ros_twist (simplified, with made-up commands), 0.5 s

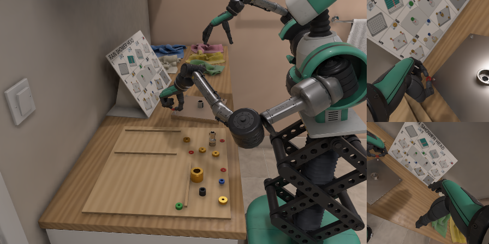R 400 -328 239, 0 0 -100, 100 0 0, 96, tips 15 -12 123, 21 106 124, 4 106 125, -13 107 122, -28 104 102. L 575 -23 37, 0 0 -100, -88 48 0, 5, tips 18 -32 107, 19 -60 108, 6 -45 65, -10 -41 58, -21 -41 52. Base. Camera 398 1110 625, 10 -87 -49, -99 -10 -3

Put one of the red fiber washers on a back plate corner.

right_twist: {linear: {x: 0.000, y: 0.000, z: 0.000}, angular: {x: 0.00, y: 0.00, z: 0.00}}
right_gripper: {position: 0.096}
right_thumb: {thumb_x: 0.000, thumb_y: 0.000, thumb_z: 0.000}
right_index: {index_x: 0.000, index_y: 0.000, index_z: 0.000}
right_middle: {middle_x: 0.000, middle_y: 0.000, middle_z: 0.000}
right_ring: {ring_x: 0.000, ring_y: 0.000, ring_z: 0.000}
right_little: {little_x: 0.000, little_y: 0.000, little_z: 0.000}
left_twist: {linear: {x: -0.007, y: -0.011, z: -0.017}, angular: {x: 0.00, y: 0.00, z: 0.00}}
left_gripper: {position: 0.000}
left_thumb: {thumb_x: 0.000, thumb_y: 0.000, thumb_z: 0.000}
left_index: {index_x: 0.000, index_y: 0.000, index_z: 0.000}
left_middle: {middle_x: 0.000, middle_y: 0.000, middle_z: 0.000}
left_ring: {ring_x: 0.000, ring_y: 0.000, ring_z: 0.000}
left_little: {little_x: 0.000, little_y: 0.000, little_z: 0.000}
cmd_vel: {linear: {x: 0.000, y: 0.000}, angular: {z: 0.000}}
